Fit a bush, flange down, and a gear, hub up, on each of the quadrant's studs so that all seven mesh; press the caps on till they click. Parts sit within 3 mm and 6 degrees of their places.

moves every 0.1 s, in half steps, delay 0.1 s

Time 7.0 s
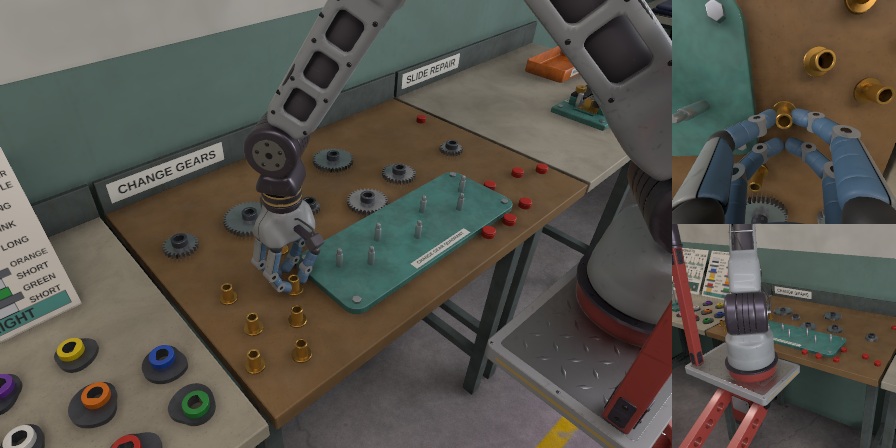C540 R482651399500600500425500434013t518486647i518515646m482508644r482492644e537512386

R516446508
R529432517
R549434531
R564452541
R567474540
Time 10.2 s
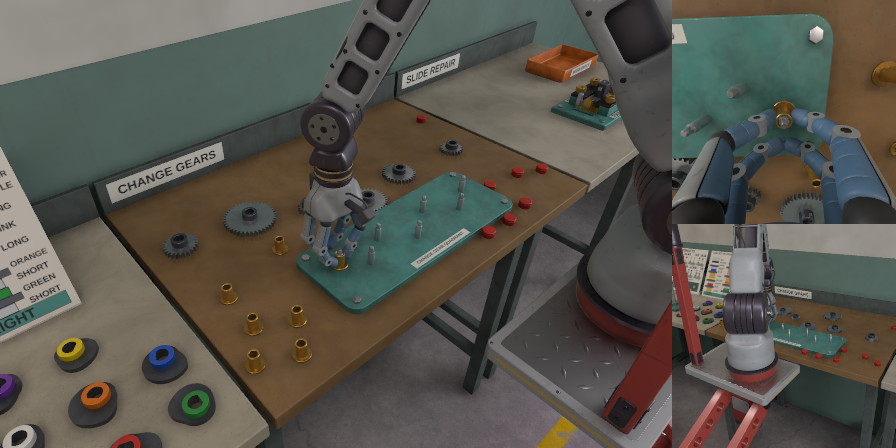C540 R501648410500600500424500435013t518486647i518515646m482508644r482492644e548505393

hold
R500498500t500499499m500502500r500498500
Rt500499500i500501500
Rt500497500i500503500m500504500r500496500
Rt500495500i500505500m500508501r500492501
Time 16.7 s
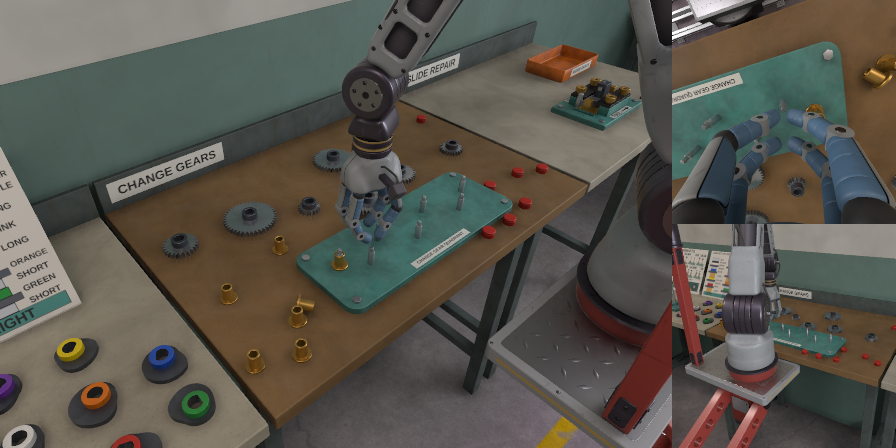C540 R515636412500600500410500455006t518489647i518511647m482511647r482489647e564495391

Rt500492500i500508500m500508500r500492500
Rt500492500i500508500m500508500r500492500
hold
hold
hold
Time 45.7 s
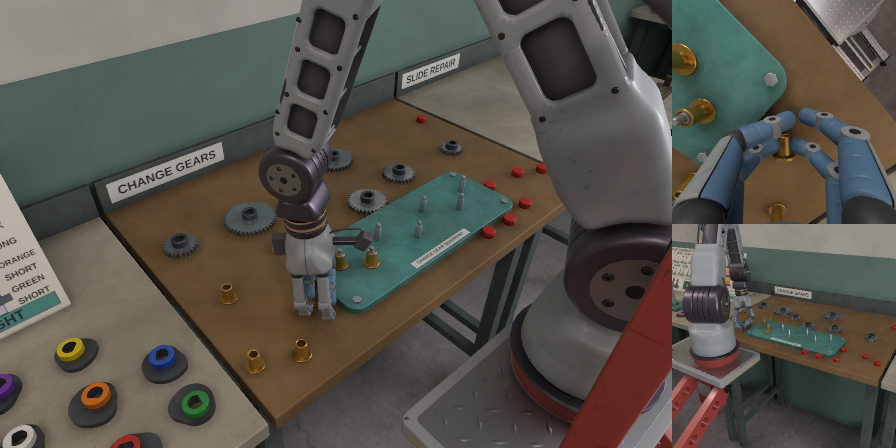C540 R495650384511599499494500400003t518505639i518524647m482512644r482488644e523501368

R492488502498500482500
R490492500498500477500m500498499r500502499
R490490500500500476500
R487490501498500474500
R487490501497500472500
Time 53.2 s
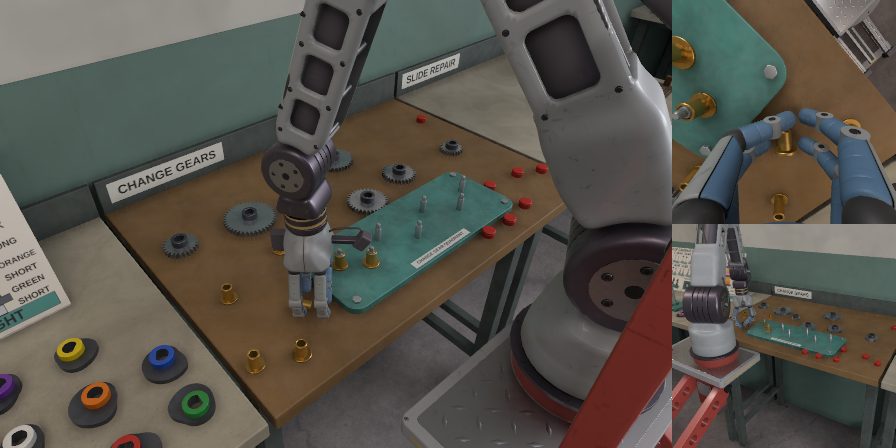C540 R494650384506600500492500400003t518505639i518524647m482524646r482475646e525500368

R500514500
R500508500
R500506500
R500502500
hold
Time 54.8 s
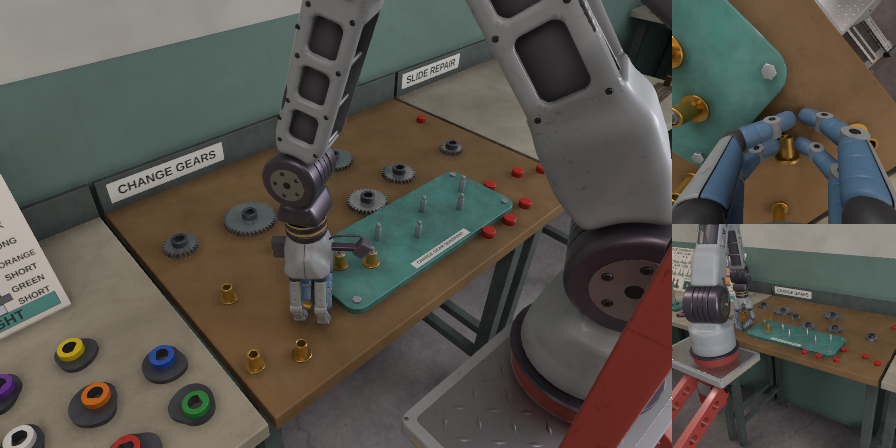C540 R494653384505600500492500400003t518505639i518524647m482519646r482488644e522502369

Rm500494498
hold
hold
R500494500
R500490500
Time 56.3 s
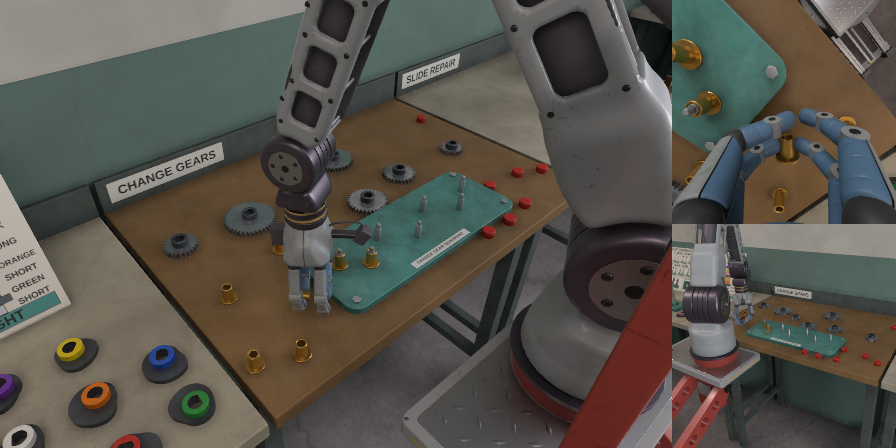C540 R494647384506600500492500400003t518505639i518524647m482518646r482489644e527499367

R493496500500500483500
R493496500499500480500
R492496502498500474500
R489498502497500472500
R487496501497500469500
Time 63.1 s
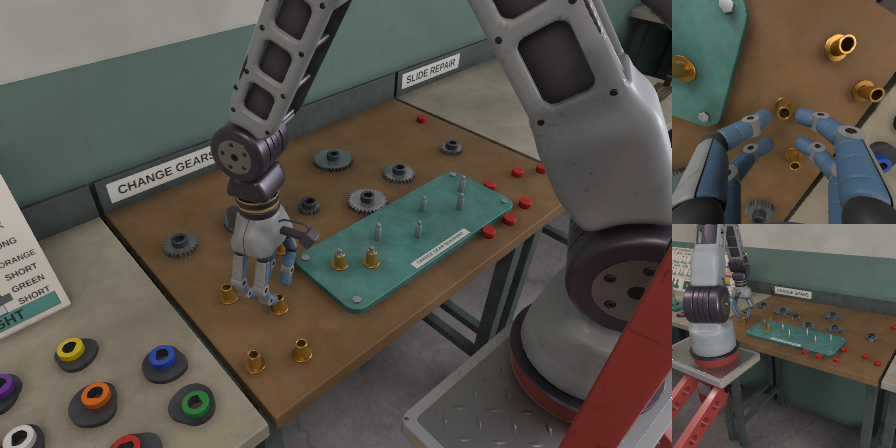C540 R476645387500600500460500408025t518480646i518520647m482520647r482479646e522502367

hold
hold
R498510499
R497522501
R497528501
R500524500
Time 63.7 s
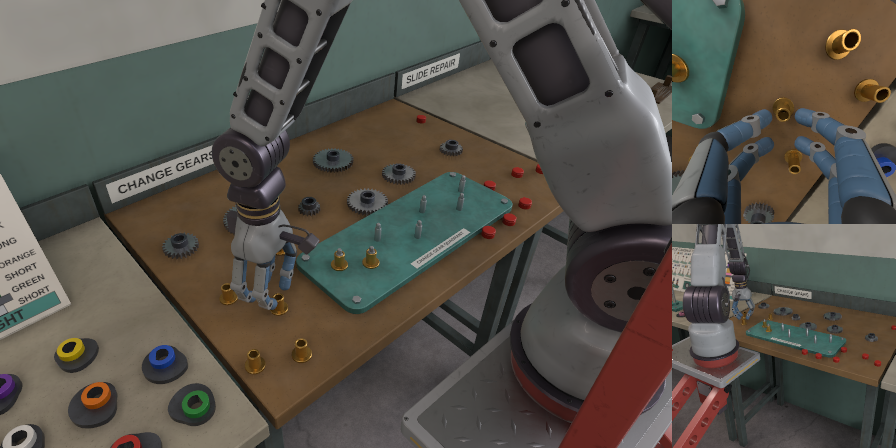C540 R475648387500600500460500408025t518480646i518520647m482520647r482479646e520503367

R500516500
R500510500
hold
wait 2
R500502500t500503500i500496500m500496500r500503500
Rt500506500i500494500m500495500r500505500
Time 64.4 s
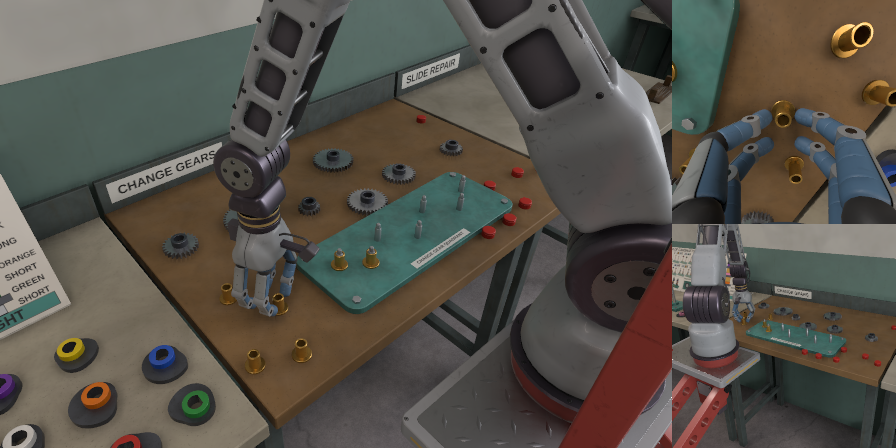C540 R475651386500600500460500408025t518480646i518520647m482520647r482479646e518505368

R500502500t500504500m500495500
Rt500504500i500494500m500494500r500505500
Rt500499500i500499500m500495500r500505500
Rt500501500i500498499m500499499r500501500
Rt500504499i500493497m500495498r500504498
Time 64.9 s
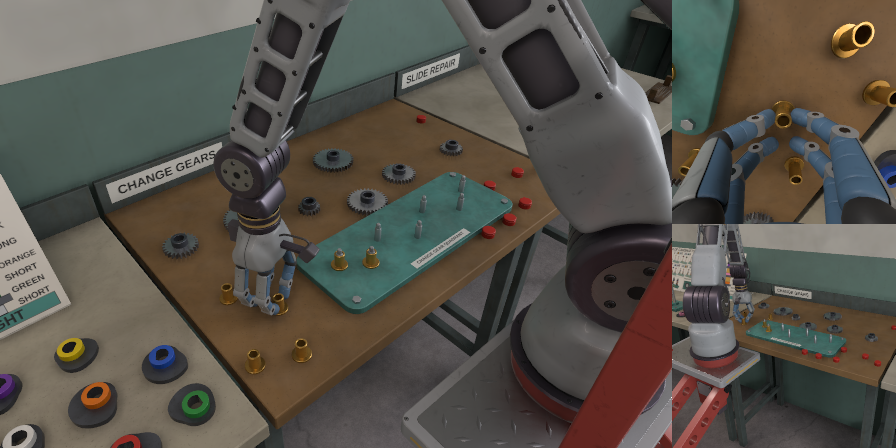C540 R475651386500600500460500408016t518484647i518515647m482513647r482486647e517505368

R502498501t500507498i500490496m500493497r500506497
R503484502500502500500
R507468507500504500500i500490497r500504499
R524452521500508500500t500506498m500498499
R542446541500512500500
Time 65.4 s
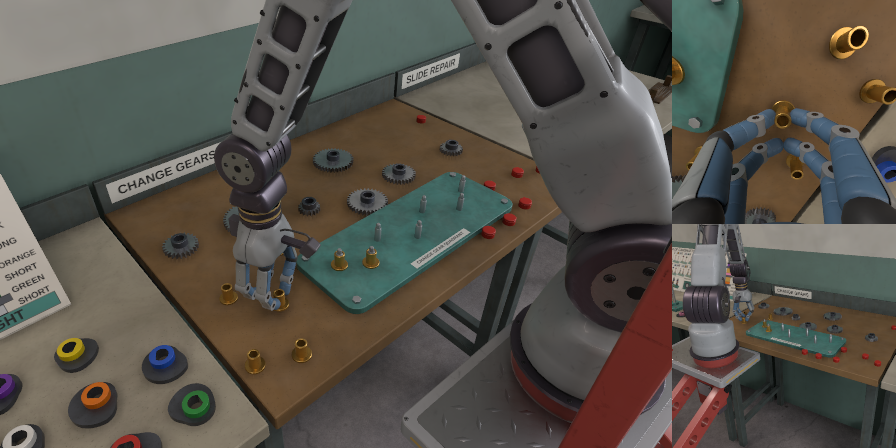C540 R476648387500600500459500409013t518485647i518514647m482507644r482492644e520503368

R561450556500518500500
R569462566500522500500
R576472570500524500500
R576478573501524498500
R578486574501526498500
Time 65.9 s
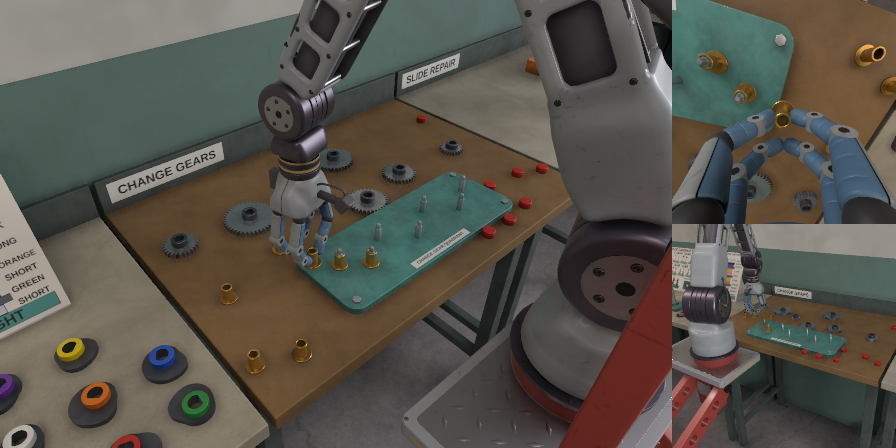C540 R491637401499600500445499417013t518485647i518514647m482506644r482492644e535495371

R578490574501524498500
R579494573500522500500
R575498568501520498500
R563502557501516498500
R549506545501510498500
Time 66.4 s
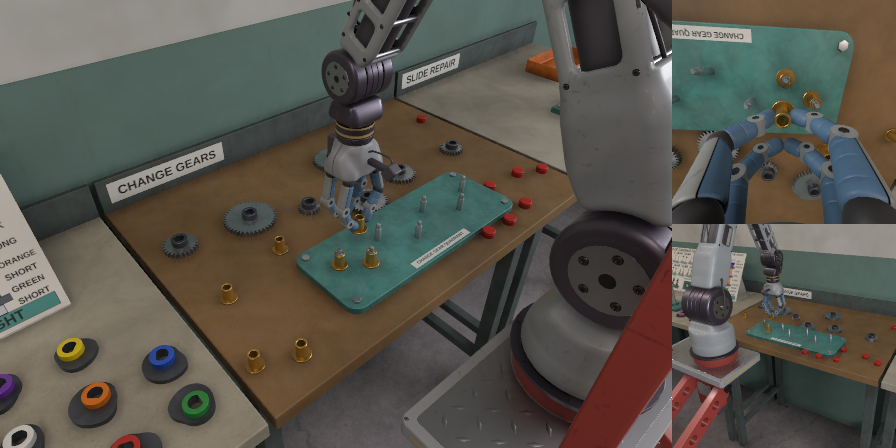C540 R511634420499600500429499430013t518485647i518514647m482506644r482492644e547494379

R532508531500506500500
R517510518
R506508506
R502506501501500498500
hold
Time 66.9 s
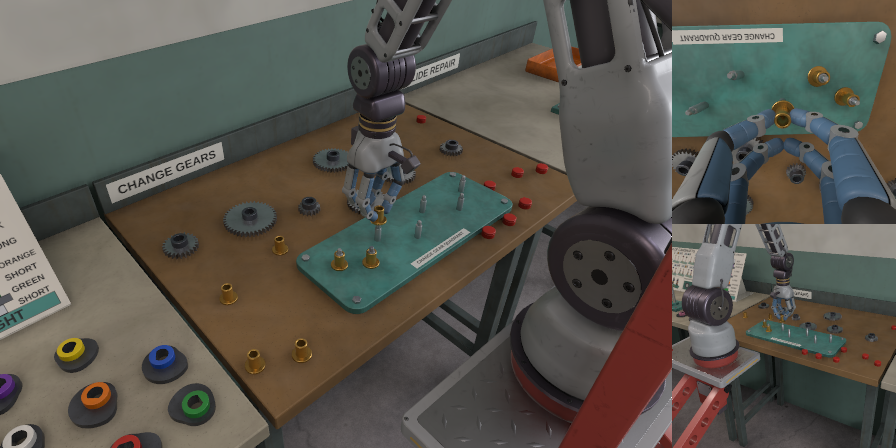C540 R518636427499600500425499434013t518485647i518514647m482506644r482492644e549495384

hold
hold
R500504500
R500508500
R500512500
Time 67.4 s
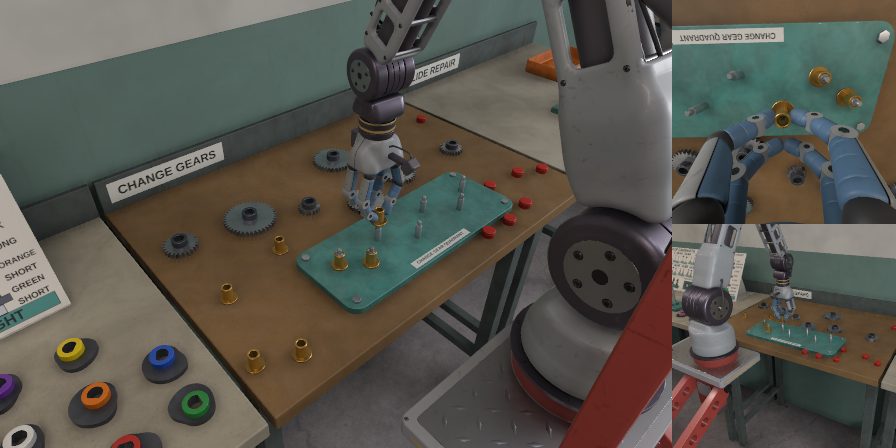C540 R518637427500600500425500434013t518485647i518514647m482506644r482492644e549495384

R500514500
R500514500
R500514500
R500518500
R501524498
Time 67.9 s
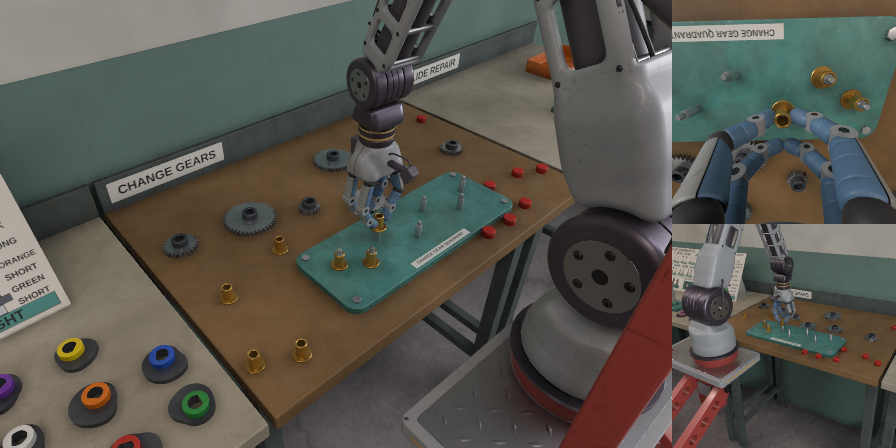C540 R518641427500600500425500434013t518485647i518514647m482506644r482492644e547497386

R501528498
R500526500
R500520500
R500512500t500507497i500492497
R500506500
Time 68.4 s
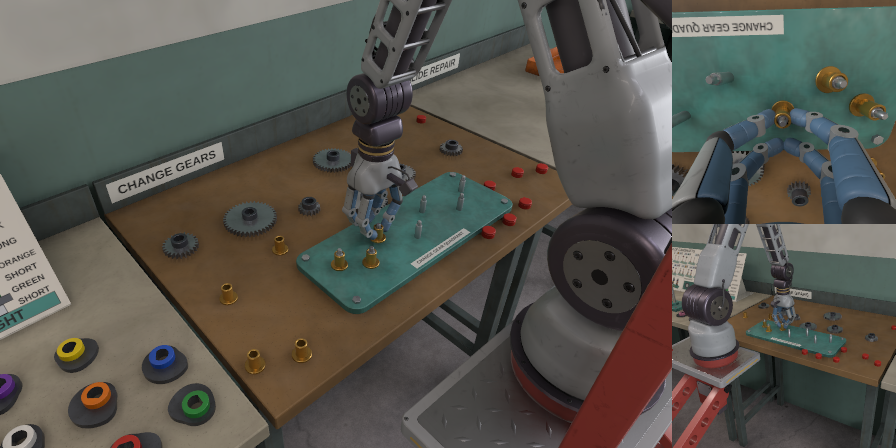C540 R518647427500600500425500434013t518485647i518514647m482506644r482492644e544500390

hold
hold
Rt500505499i500493498
R500498500t500502500i500498500m500499500r500501500
Rt500499500i500501500m500501500r500499500
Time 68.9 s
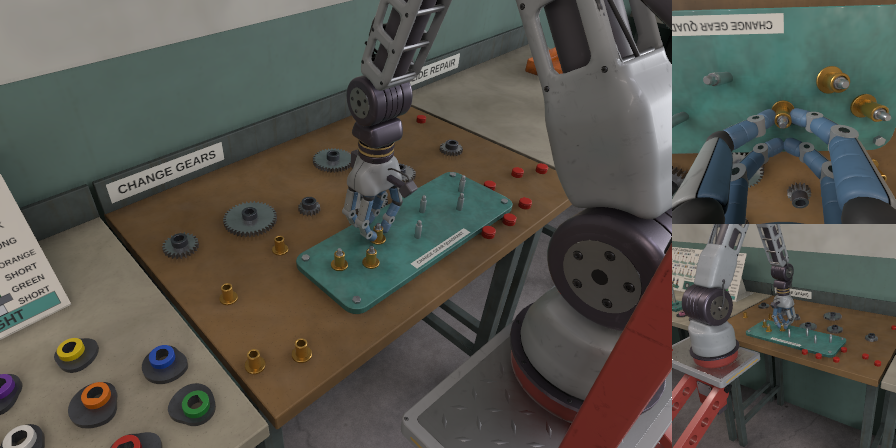C540 R518647427500600500425500434014t518485647i518514647m482506644r482492644e544500391

hold
Rt500499499m500501500r500499500
Ri500501500m500502500r500498500
Rt500497500i500503500m500504500r500496500
R500496500t500495500i500505499m500509501r500492501
R500482500t500496500m500509501r500492501
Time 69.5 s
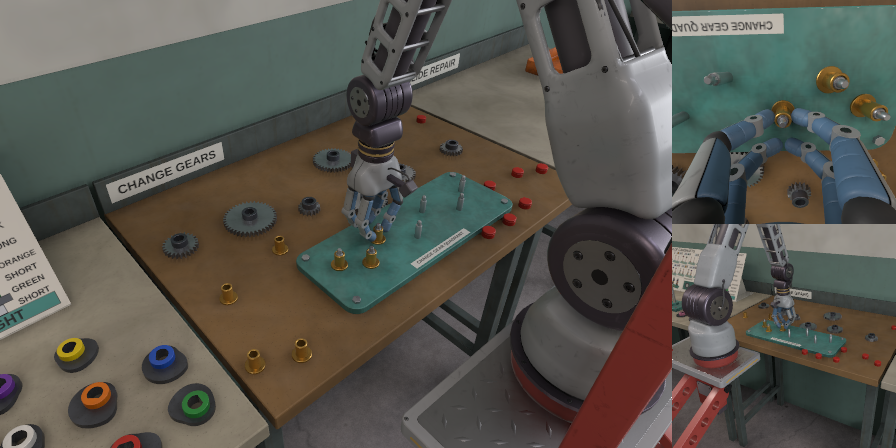C540 R518647427500600500425500434019t518482646i518517647m482509644r482490644e544500391

R500468500t500499500m500508502r500493502
R500462500i500501500
R496466495m500503501r500497501
R485472480
R472480459
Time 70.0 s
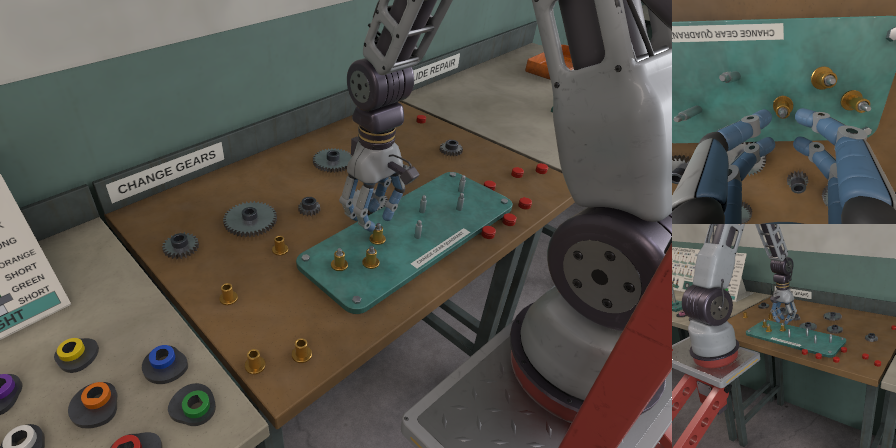C540 R518640426500600500425500434025t518479646i518521646m482519646r482481646e547496386

R455486438
R443490423
R437492414
R437496411
R435498410
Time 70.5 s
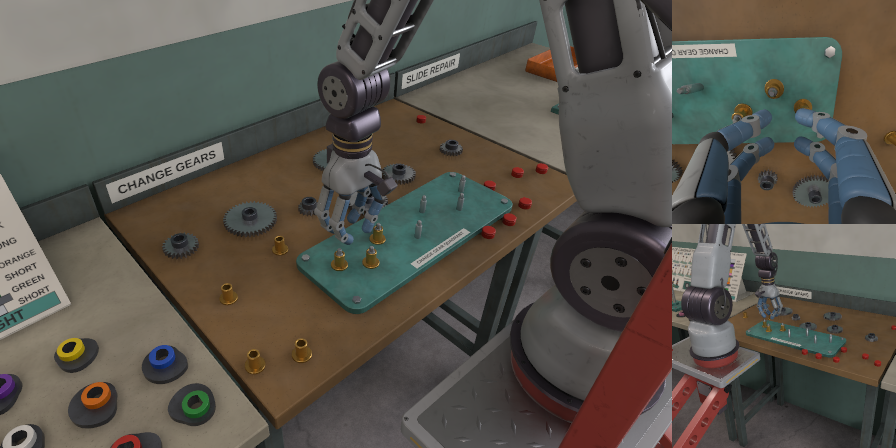C540 R507636411500600501425501434025t518479646i518521646m482520646r482480647e543493375

R435500410
R435502410
R437504411
R437506411
R437508411
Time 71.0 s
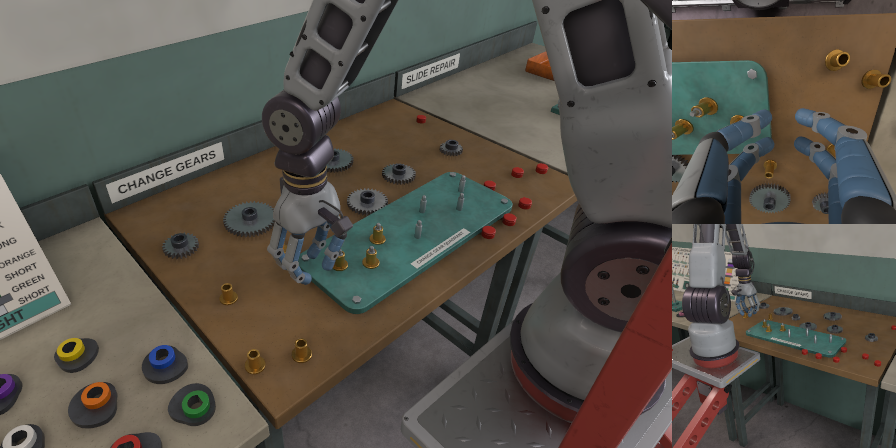C540 R490636388501600501425501434025t518479646i518521646m482520646r482480647e535494364

R436514413497500501500
R439516415
R447520425
R457522439
R471526464
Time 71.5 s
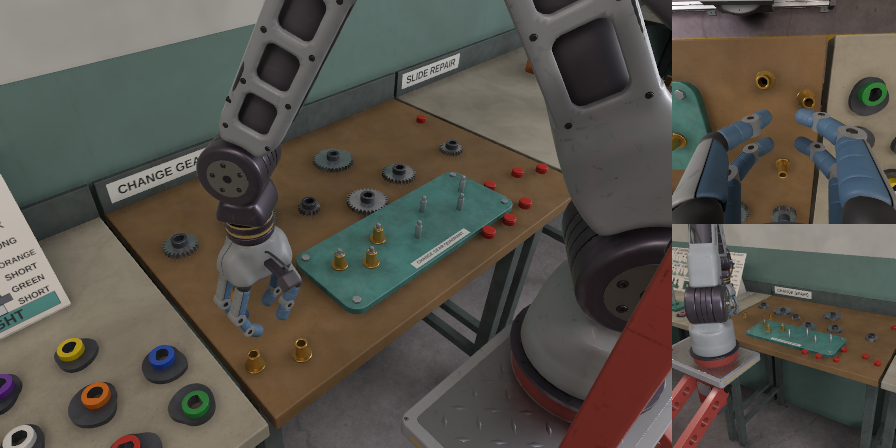C540 R475640366501600501425501434025t518479646i518521646m482520646r482480647e525497355

R486524481
R494516494
R498508496
R500502500
hold
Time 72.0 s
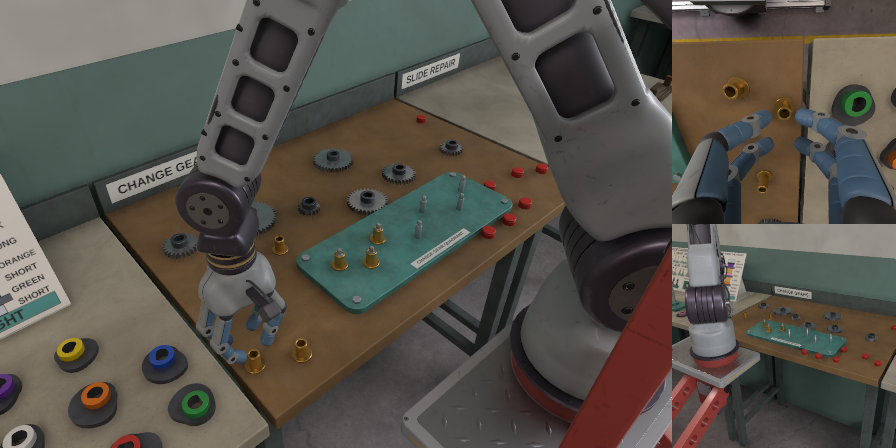C540 R470645361500600500425500434025t518479646i518521646m482520646r482480647e519501352

hold
R500500500
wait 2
R497502501
R496506502
R496514502
R499522502
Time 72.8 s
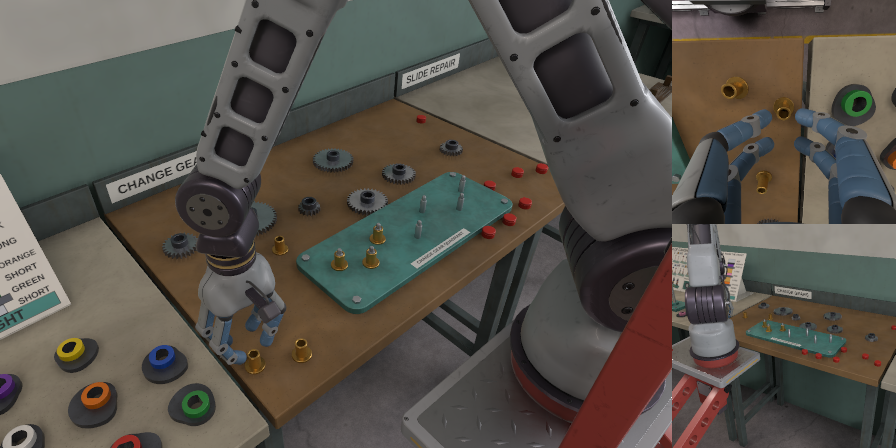C540 R470645361500600500425500434025t518479646i518521646m482520646r482480647e518501353

R500524500
R500520500
R500512500
R500506500
R500502500
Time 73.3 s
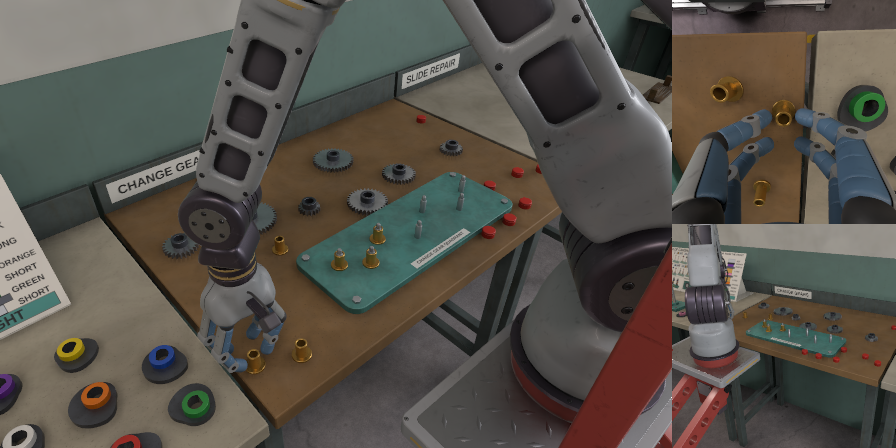C540 R470650361500600500425500434025t518479646i518521646m482520646r482480647e515504353

hold
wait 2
R500502500t500503500i500497500m500497500r500503500
Rt500506500i500493500m500496500r500505500
R500502500t500504500i500495500m500496500r500505500
Rt500505500i500495500m500496500r500505500
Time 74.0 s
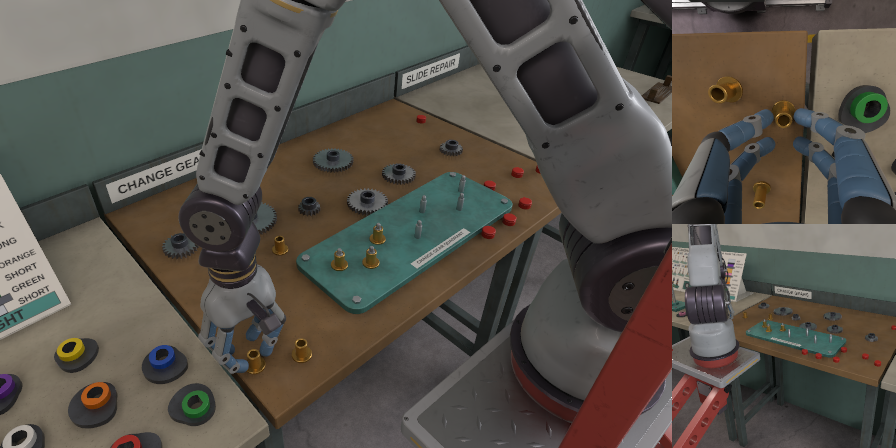C540 R470651361500600500425500434020t518482646i518518647m482518646r482482647e514504353

Rt500505500i500499500m500496500r500505500
Rt500499500m500496500
Rt500502499i500495498m500497499r500503499
R500498500t500505497i500489496m500494497r500507497
R503486502t500506498r500506497
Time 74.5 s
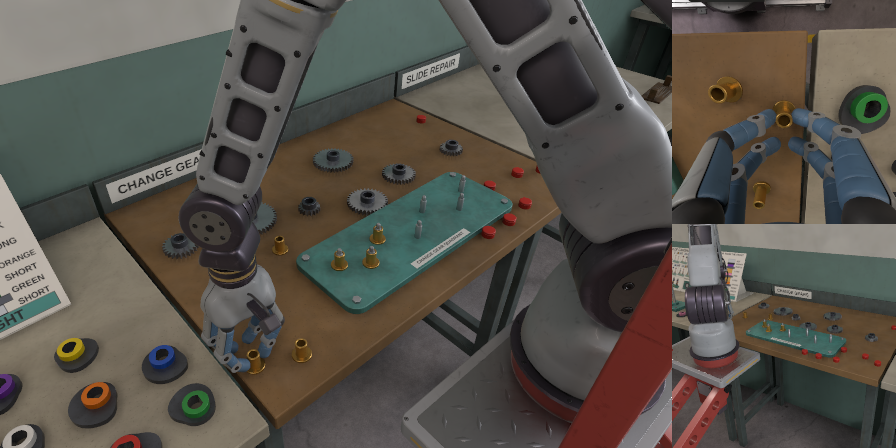C540 R470651361500600500425500434015t518485647i518516647m482512646r482488646e514504353

R510470509t500507498i500491497m500496498r500505498
R529456529r500502499
R548452550
R564458565
R572468573
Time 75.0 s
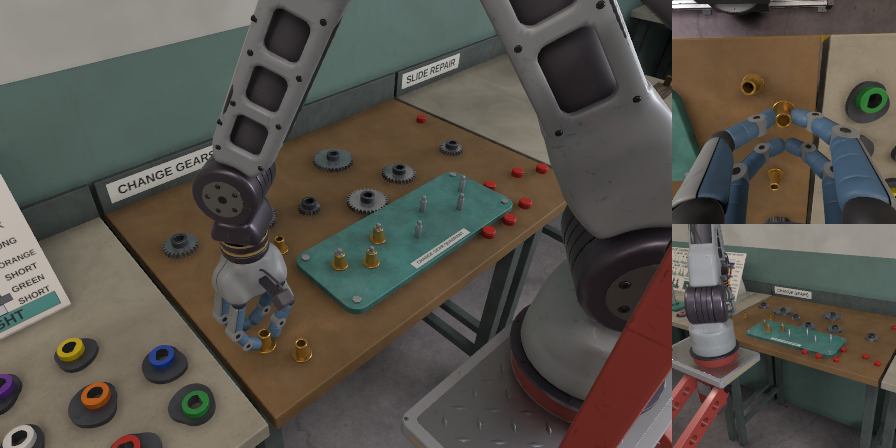C540 R475643366500600500425500434013t518486647i518515646m482508644r482494644e523499355

R577476576
R578482577
R577486579
R577488579
R577490579
